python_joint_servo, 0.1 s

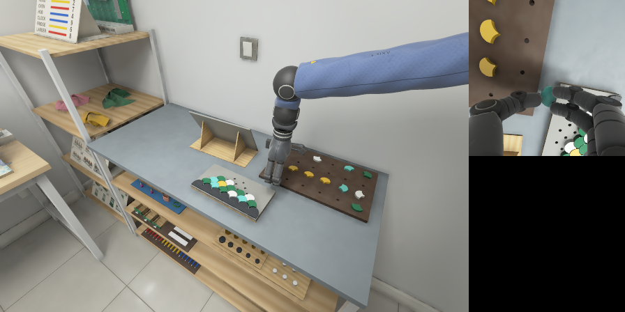R joints 107 24 -114 102 -70 14 4, 752 -64 54, -4 1 -100, -95 31 4, 14, tips 0 -20 158, 15 18 161, -15 16 160. Torso joints 602. Camera 143 7 630, 78 10 -62, 13 -99 0
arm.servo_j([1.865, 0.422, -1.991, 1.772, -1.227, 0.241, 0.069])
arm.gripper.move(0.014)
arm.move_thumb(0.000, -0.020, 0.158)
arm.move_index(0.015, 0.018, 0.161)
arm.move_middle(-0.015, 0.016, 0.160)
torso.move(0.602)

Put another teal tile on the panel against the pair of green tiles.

arm.servo_j([1.851, 0.355, -1.965, 1.771, -1.216, 0.238, 0.203])
arm.gripper.move(0.000)
arm.move_thumb(0.000, -0.016, 0.156)
arm.move_index(0.015, 0.013, 0.159)
arm.move_middle(-0.015, 0.013, 0.158)
torso.move(0.603)
